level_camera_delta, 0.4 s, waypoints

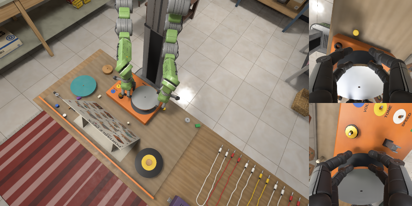R -73 975 537, 7 100 -2, 31 -1 95, 34, tips 19 -25 146, 18 25 147, -18 26 147, -18 -25 147. L 135 972 468, -7 100 2, -30 0 -95, 33, tips 18 25 146, 18 -25 146, -18 -25 147, -18 25 146. Base. Camera 1114, 9 90 43, 100 -10 0

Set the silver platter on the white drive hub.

R504502499499500499499t500501500i500500500m500495498r500501500 L493505503500501501501t500501500i500499500m500500500r500496500 B500500500
